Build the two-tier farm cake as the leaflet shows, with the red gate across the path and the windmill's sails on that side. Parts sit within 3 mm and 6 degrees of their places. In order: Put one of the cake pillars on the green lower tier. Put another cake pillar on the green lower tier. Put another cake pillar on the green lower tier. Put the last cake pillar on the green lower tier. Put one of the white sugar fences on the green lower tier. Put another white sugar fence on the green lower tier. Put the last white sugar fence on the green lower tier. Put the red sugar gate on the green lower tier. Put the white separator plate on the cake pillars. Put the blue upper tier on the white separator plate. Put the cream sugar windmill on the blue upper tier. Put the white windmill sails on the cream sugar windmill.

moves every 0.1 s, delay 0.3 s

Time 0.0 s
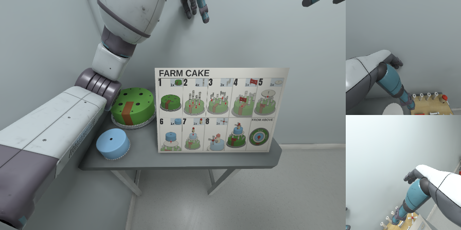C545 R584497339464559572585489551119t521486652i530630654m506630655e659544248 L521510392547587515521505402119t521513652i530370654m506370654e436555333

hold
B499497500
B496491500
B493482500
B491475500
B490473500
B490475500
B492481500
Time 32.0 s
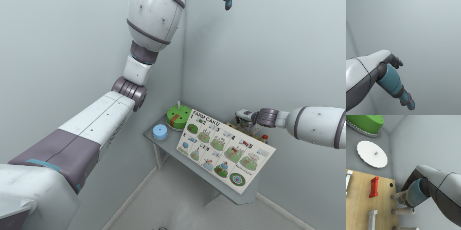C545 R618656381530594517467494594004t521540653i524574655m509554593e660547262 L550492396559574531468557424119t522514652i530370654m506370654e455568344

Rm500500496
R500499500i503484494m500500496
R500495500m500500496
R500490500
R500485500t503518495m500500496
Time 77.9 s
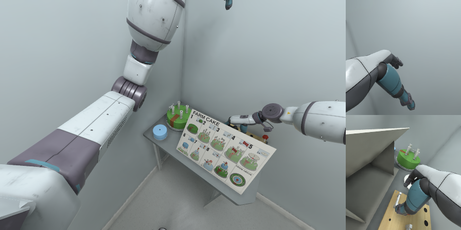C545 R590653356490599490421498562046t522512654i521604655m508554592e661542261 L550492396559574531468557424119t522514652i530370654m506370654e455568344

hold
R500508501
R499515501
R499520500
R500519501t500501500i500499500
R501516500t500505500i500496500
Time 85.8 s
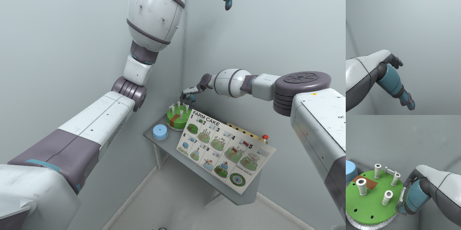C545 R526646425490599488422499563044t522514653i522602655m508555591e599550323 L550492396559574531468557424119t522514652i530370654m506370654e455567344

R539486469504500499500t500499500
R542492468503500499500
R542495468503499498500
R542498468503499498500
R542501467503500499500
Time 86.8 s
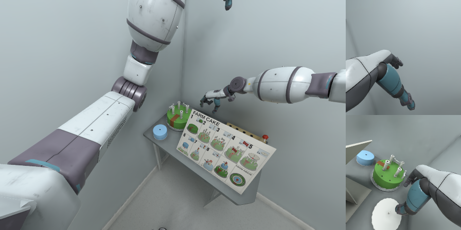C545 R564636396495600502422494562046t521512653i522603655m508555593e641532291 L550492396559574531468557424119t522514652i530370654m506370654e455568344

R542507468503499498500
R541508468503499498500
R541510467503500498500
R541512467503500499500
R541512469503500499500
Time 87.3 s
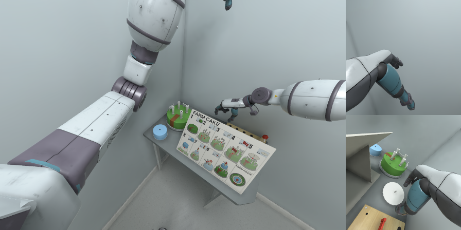C545 R587639379498600509421492561046t521512653i522603655m508555593e657535269 L550492396559574531468557424119t522514652i530370654m506370654e455568344

R540514470503500498500
R536515472504500498500
R530516476504500498500
R523516481
R515515489501500499500
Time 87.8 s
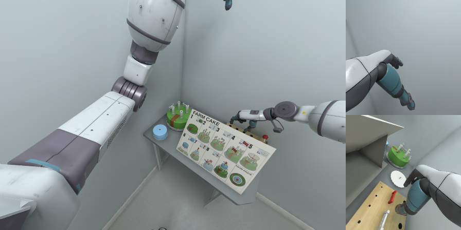C545 R608645363501599516421491561046t521512653i522603655m508555593e666542245 L550492396559574531468557424119t522514652i530370654m506370654e455568344

R508513494501500499500
R503508498
R501504499
R500501500
hold
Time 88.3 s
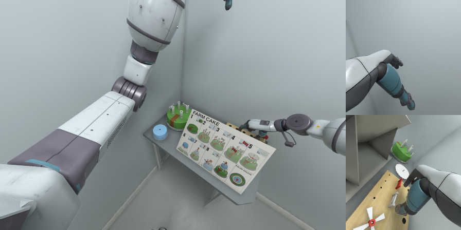C545 R617653355502598520421490560046t521512653i522603655m508555593e667545238 L550492396559574531468557424119t522514652i530370654m506370654e455568344

hold
hold
R500507500
R500515500
R500520499
R500519500t500502500i500498500
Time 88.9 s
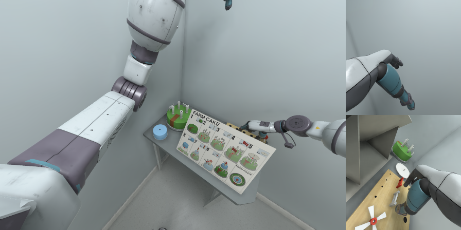C545 R617653355503598520421490560046t521512653i522603655m508555593e667545238 L550492396559574531468557424119t522514652i530370654m506370654e455568344

R500515500t500506500i500495500
R500511500t500509500i500491500
R500506500t500511500i500490500
Rt500502500i500498500
Rt500505499i500495499m500500498
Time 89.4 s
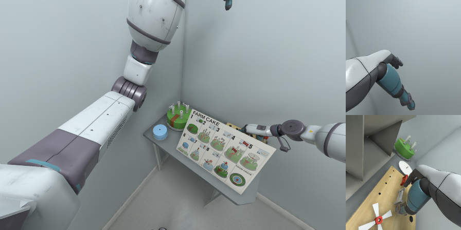C545 R617663355502598520421490560041t521516653i522600655m508555593e666549242 L550492396559574531468557424119t522514652i530370654m506370654e455568344

Rt501510499i501489499m500499496
Rt501513498i502487498
Rt501514498i502486498m500500496
Rt501515498i502486498m500500496
Rm500500496
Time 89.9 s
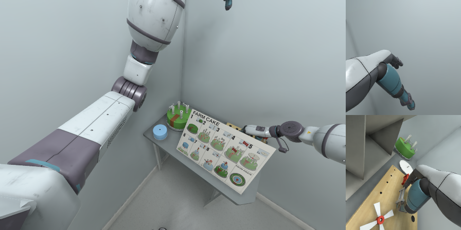C545 R617664355502598520421490560032t521521653i521594654m509554590e667550242 L550492396559574531468557424119t522514652i530370654m506370654e455568344

R500499500m500500496
R500495500
R500490500m500500496
R500485500500499500500
R499481500500497500500m500501497
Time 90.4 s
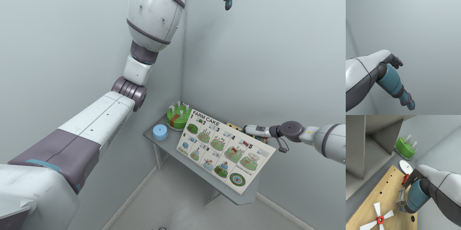C545 R617664355503598520421490560032t521522653i522594654m509554584e667550242 L550492396559574531468557424119t522514652i530370654m506370654e455568344

R495476501500494500500
R490472503500490500500e500492501
R483471506500486500500e499492507
R477473508500483500500e497494515
R470478510499482500500
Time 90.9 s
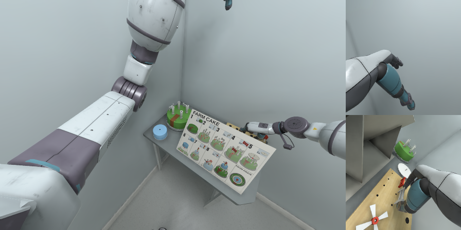C545 R616653355501598521417490555032t521522653i522594654m509555579e667546239 L550492396559574531468557424119t522514652i530370654m506370654e455568344

R466480513500482500500
R463484514500482500500
R462488514500482500500
R460490516500482500500
R459492518500482500500
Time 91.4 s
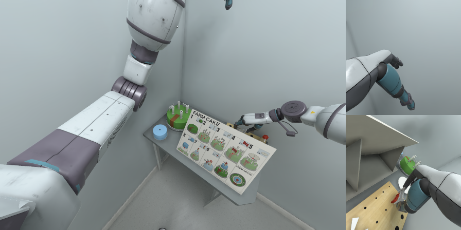C545 R601641360495598521404490527032t521522653i522594654m509555579e664544251 L550492396559574531468557424119t522514652i530370654m506370654e455567344

R457494519500482501500e479500545
R456494520500482501500
R456495521500482500500
R456497521500482499500
R456498522500482499500
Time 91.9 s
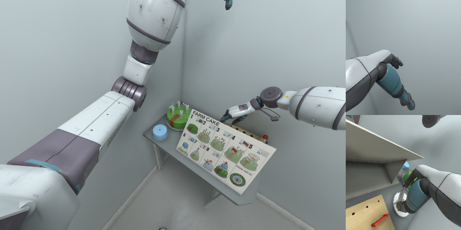C545 R579636369488598518401489494032t521522653i522594654m509555579e654544273 L550492396559574531468557424119t522514652i530370654m506370654e455567344

R455498523500482500500
R456500524500482500500
R457501525500482499500
R458503525500482499500e449505544
R460505524500482499500
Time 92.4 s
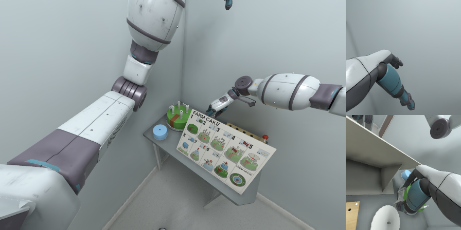C545 R555634380483598513409489461032t521522653i522594654m509555579e635547298 L550492396559574531468557424119t522514652i530370654m506370654e455567344

R464508522500483499500
R468511519500484499500
R477513515500486499500
R485513510500488499500
R492512506500491499500
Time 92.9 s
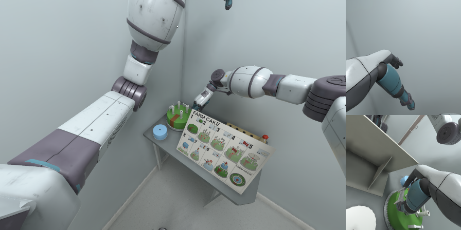C545 R535637392480598506426489433032t521522653i522594654m509555579e608553319 L550492396559574531468557424119t522514652i530370654m506370654e456568344

R496511503500494499500
R499507501
R500503500501499500500
R501501500
hold
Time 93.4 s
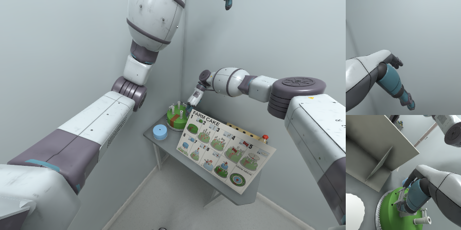C545 R528643396480598502439489422032t521522653i522594654m509555579e595557324 L550492396559574531468557424119t522514652i530370654m506370654e455567344

Rt502515498i501486498m500501499
hold
hold
R500503499501500500500
R500505499502501501500
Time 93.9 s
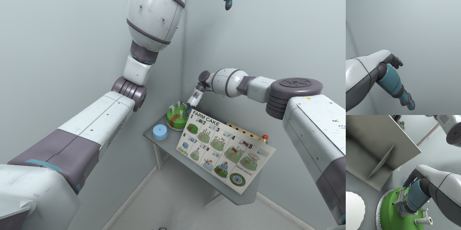C545 R528644396480598503439490421033t521522653i522594654m509555579e595558324 L550492396559574531468557424119t522514652i530370654m506370654e455568344

R501505499
R501504499
R500504500
R499504500
R499504500
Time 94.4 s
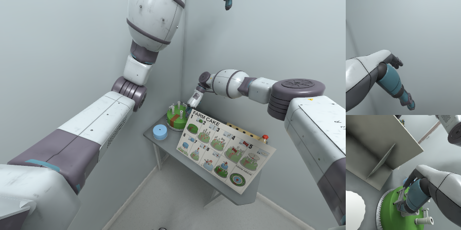C545 R529646396479598505439491421033t522522653i521594654m509556578e596558323 L550492396559574531468557424119t522514652i530370654m506370654e455568344

R500504500
R501503500
R500502500
R500501500
hold
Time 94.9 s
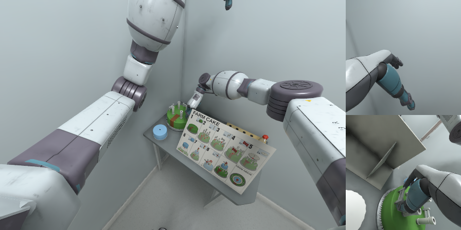C545 R529648396479598505439491421033t522522653i521594654m509556578e596560323 L550492396559574531468557424119t522514652i530370654m506370654e455568344

hold
R500502500
R500504500t500511499i501490499
R500505500500499500500t500504500i500496500
R500503500t500499500i500501500
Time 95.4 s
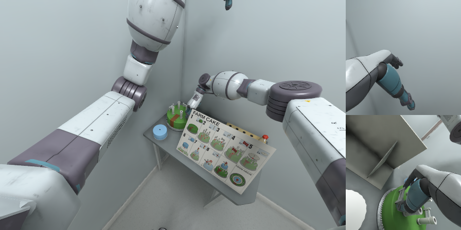C545 R529648396479598505439491421033t522522653i521594654m509556578e596560324 L550492396559574531468557424119t522514652i530370654m506370654e455568344

R499502500
Rt500499500
R500501500t500499500i500501500
Rt500497500i500503500
Rt500493500i500507500m500499504
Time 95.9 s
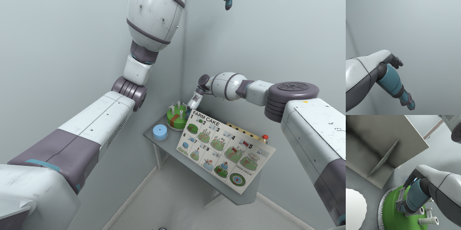C545 R528650396479598504440491421036t522520653i521596654m509556578e595561324 L550492396559574531468557424119t522514652i530370654m506370654e455568344

Rt500494500i500505500m500498509
Rt500497500m500498509
R500497500500501500500m500500508
R502489499500504500500m500500506
R505482498500508500500
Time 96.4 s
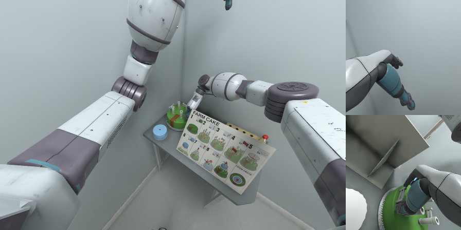C545 R528650396479598504440491421044t522514653i521602654m509554585e595561324 L550492396559574531468557424119t522514652i530370654m506370654e455568344

R510481495500512500500m500500502
R514484492500515501500t500499500i500502500
R520486490500517501500e541485480
R524489489499518501500
R527494488499519501500
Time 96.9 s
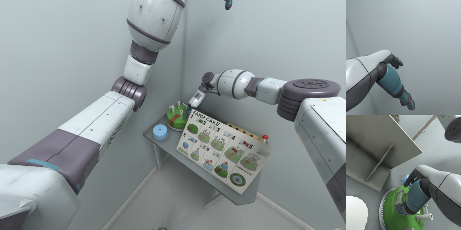C545 R532643394481598508427491432044t522513653i521602654m509554593e607555319 L550492396559574531468557424119t522514652i530370654m506370654e456568344

R529497487500519501500
R531498486500519501500
R533499486500518501500
R534502485500518501500
R534503485500519501500
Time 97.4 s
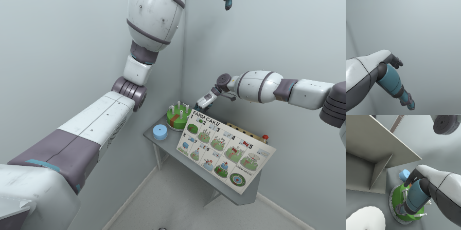C545 R545639389484598513410491458046t522513653i521603654m509554593e624550308 L550492396559574531468557424119t522514652i530370654m506370654e455568344

R535503486500519501500
R536504486500519501500
R537506485499519500500
R537506486499518500500e523491467
R537506486500518500500
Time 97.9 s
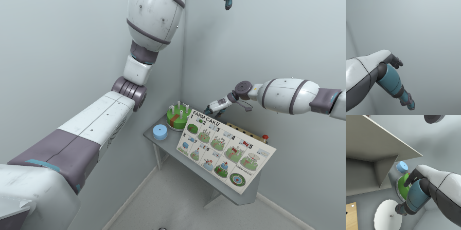C545 R563640382488598518401490491046t522513653i521603654m509554593e643547289 L550492396559574531468557424119t522514652i530370654m506370654e455568344

R536507486500519501500
R536508487500519501500
R535509488500518500500
R532511488500518500500
R527511490500517500500
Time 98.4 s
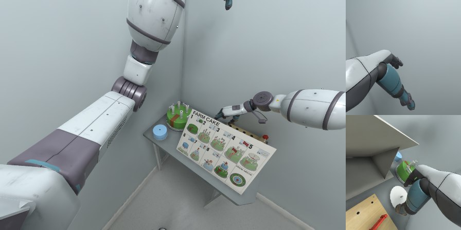C545 R583644374494598520404489526046t522513653i521603654m509554593e656544271 L550492396559574531468557424119t522514652i530370654m506370654e455568344

R521512492499515500500
R515511496500512500500
R509511497500509500500e501499496
R504509498500506500500e501502498
R501505499e500503500
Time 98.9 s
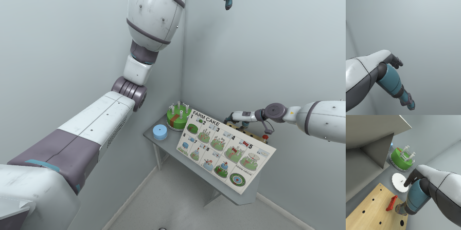C545 R598650369501598520418489556046t522513653i521603654m509554593e661540259 L550492396559574531468557424119t522514652i530370654m506370654e455567344

R500504500500501499500e500504500
Re500501499
R500500500500500500500
hold
hold
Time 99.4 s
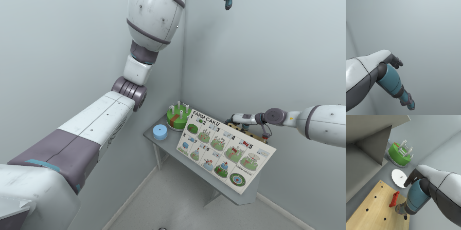C545 R599653369502598520421489560046t522513653i521603654m509554593e662542258 L550492396559574531468557424119t522514652i530370654m506370654e455567344

R500507501
R500515501
R500520500
R500520500t500502500i500498500
R500516500t500505500i500494500
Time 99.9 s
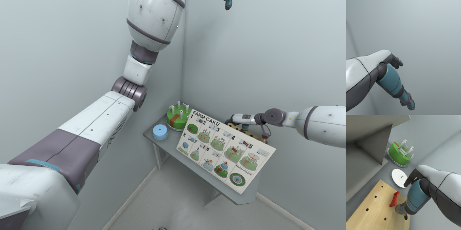C545 R599656369502598520421489560046t522513653i521603654m509554593e661544259 L550492396559574531468557424119t522514652i530370654m506370654e455568344

R501512500t500509500i500491500
R500506500t500511500i501490500
Rt500504500i501495500
Rt500499500i500498500
Rt500505499i500493499m500500498
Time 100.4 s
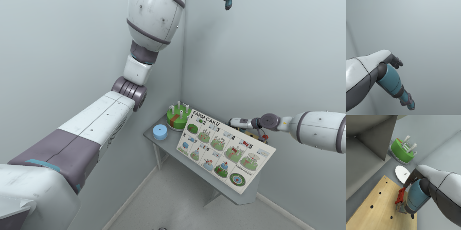C545 R600663369502598520421489560035t522519653i521596654m509554593e661548260 L550492396559574531468557424119t522514652i530370654m506370654e455568344

Rt501512498i501488498m500499496
Rt501513498i502487498
Rt501515498i502486498m500500496
Rm500500496
R500499500m500500496
R500495500m500500496
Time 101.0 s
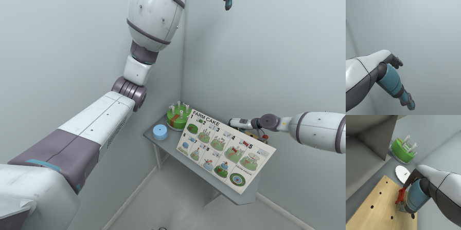C545 R599664369502598520421489560032t521521653i522594654m509553589e660549260 L550492396559574531468557424119t522514652i530370654m506370654e455568344

R500489500
R500483500m500500496
R500479500
R500471500
R500463500501500501500t502514498m500502498
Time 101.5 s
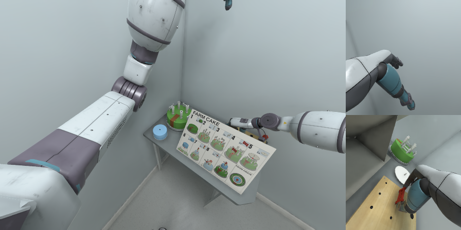C545 R599660369502598520421489560032t521521653i522593654m509554583e661546259 L550492396559574531468557424119t522514652i530370654m506370654e455568344

R500455501502500502500e508491479
R499450501504500502500e509494475
R498446502506499504500e508495474
R497444503509499506500
R494448503512499508500
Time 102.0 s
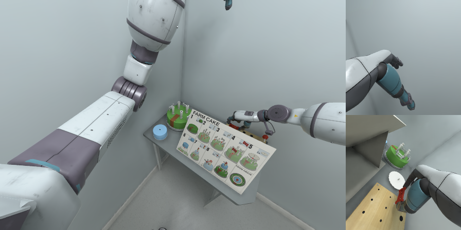C545 R599641369501597523421486560033t522521653i522593654m509555579e664540251 L550492396559574531468557424119t522514652i530370654m506370654e456568344

R491455504514499509500
R488460506516498509500
R486466507517498509500
R484476506515499509500
R483482506513499508500e501518494
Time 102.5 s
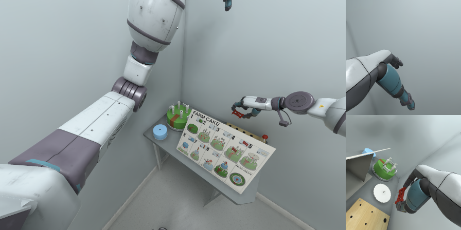C545 R596616372490591539423468555033t522521653i522593654m509556579e667541240 L550493397559574531468557424119t522514652i530370654m506370654e455568345

R482485507511499507500e500518499
R478487508510500506500e498521503
R473489509510500506500e497524506
R469488509510499506500e495527509
R461493510507499504500
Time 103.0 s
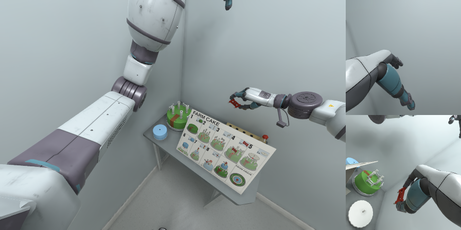C545 R586601376476575561428444541033t522521653i522593654m509556579e668551235 L550492396559574531468557424119t522514652i530370654m506370654e455568344

R453493512505500503500
R450496512501500501500
R454499511498500499500
R457499510496500497500e490484539
R458503508494501497500e488479540
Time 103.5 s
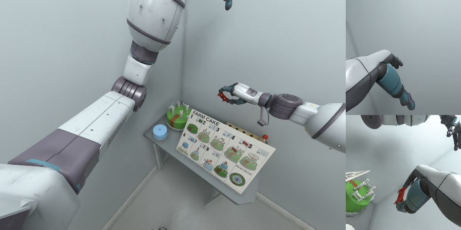C545 R568596382471565570433434533033t522521653i522593654m509556579e665560243 L550492396559574531468557424119t522514652i530370654m506370654e455568345

R459505507492501496500e485474543
R456503509491501494500e480468547
R451511509487501492500e472461556
R447514510485501491500e463453562
R447518511484501491500e454449563
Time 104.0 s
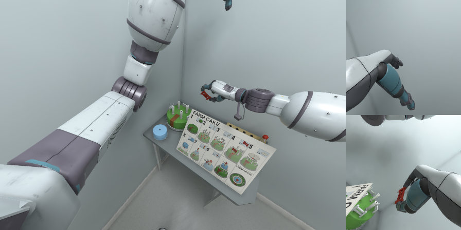C545 R544597386475573563430441540033t522521653i522593654m509556579e657549268 L550491396559574531468557424119t522514652i530370654m506370654e455567344

R449522510484501490500e447452559
R453527508484501490500e442458555
R457532506485501491500e441468549
R462539505487502493500e443482544
R468543505490502494500e450496536
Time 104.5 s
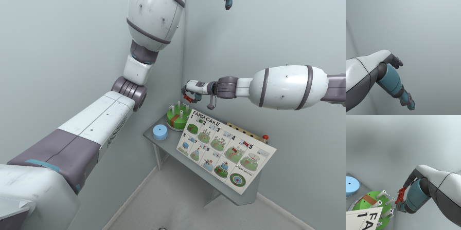C545 R517608391489591541423466554033t522521653i522593654m509556579e632526300 L550492396559574531468557424119t522514652i530370654m506370654e455567344

R475546505492501495500
R483545503495500497500
R490540501497500499500
R496533499
R499522500500500500500
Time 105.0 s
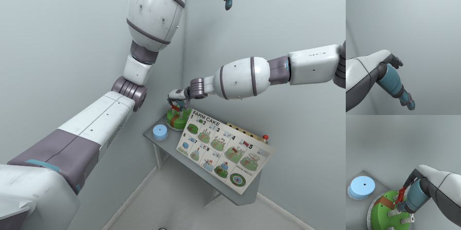C545 R502628392501597523421486560033t522521653i522593654m509556579e610523316 L550492396559574531468557424119t522514652i530370654m506370654e456567344

R500515500
R500507500e499505501
R500503500e499501500
hold
hold
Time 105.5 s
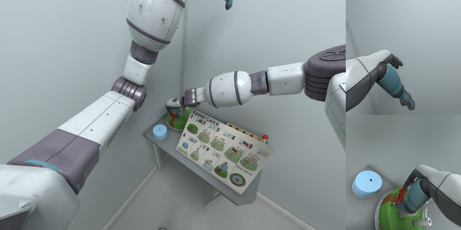C545 R498644392502598520421489561033t522521653i522593654m509556579e606535320 L550492396559574531468557424119t522514652i530370654m506370654e455567344

R500501499
hold
R500500500500500499500
R500502500500500498500
R500503499
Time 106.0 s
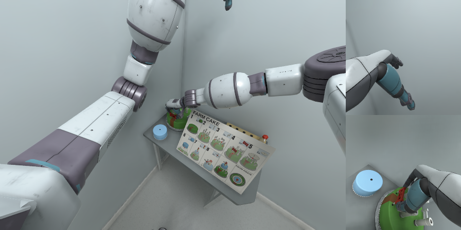C545 R499644393502598520421489561033t522521653i522593654m509556579e606535320 L550492396559574531468557424119t522514652i530370654m506370654e455568344

R500503499
R500503500
R500503500
R500504500
R500505500
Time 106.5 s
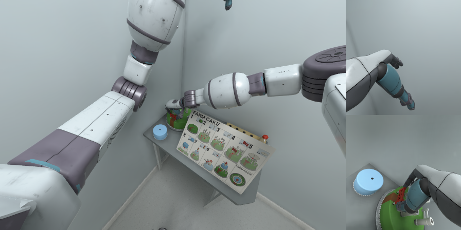C545 R499645392504598520421491561033t522521653i522593654m509556579e605535320 L550492396559574531468557424119t522514652i530370654m506370654e455568344

R500504500
R500503500
R500501500
hold
hold
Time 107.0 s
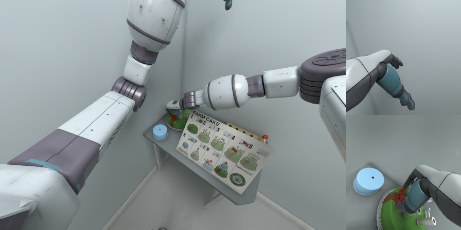C545 R499647392504598520421491561033t522521653i522593654m509556579e605537321 L550492396559574531468557424119t522514652i530370654m506370654e455568344

hold
R500502500
R500505500t500511499i501489499
R500506500t500504500i500496500
R500504500t500499500i500501500
R500502500
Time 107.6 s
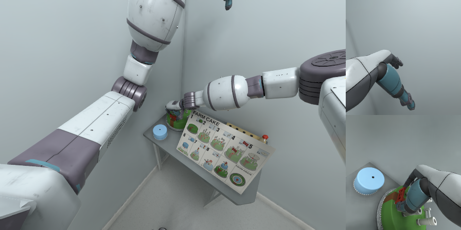C545 R499649392504598520421491561033t522521653i522593654m509556579e605538321 L550492396559574531468557424119t522514652i530370654m506370654e455568344

Rt500499500i500501500
hold
Rt500497500i500503500
Rt500494500i500507500m500499504
Rt500495500i500506500m500500507
Rm500500507
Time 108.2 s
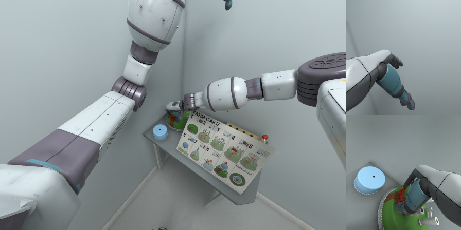C545 R499650392504598520421490561036t522519653i521596654m509556579e605539321 L550492396559574531468557424119t522514652i530370654m506370654e455568344

R500495500m500500508
R500485500m500499506
R502473500m500499505e501474498
R504462500e503464495
R508455500502498501500t499503500i500497500m500500502e508460491
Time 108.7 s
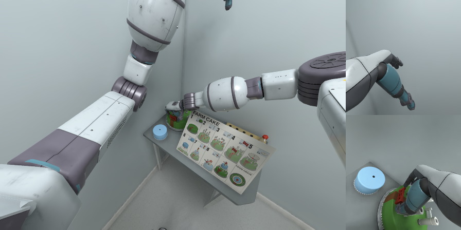C545 R499648392504598520421491561044t522513653i521602654m509555589e605539320 L550492396559574531468557424119t522514652i530370654m506370654e455568344

R515451500506494501500t499507500i500494500
R525455501509490501500t499510500i500491500
R534464501510487501500t500511500i501490500
R539477502511485502500t500510500i501489500
R542492502512485501500t500510500i501489500
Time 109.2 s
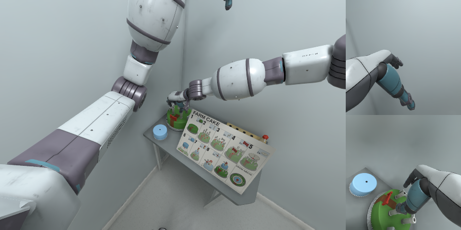C545 R505624393501596528417485553035t521520653i521596655m509554593e613519314 L550492396559574531468557424119t522514652i530370654m506370654e456568344

R542504502512485500500t500499500i500499500
R542512502512485500500t501504499i501495499m500500498
R543518502513486499500t500501500i500498500m500501500
R543524501513486499500t500504500i500497500
R542527501513486498500t500501500i500501500m500500501
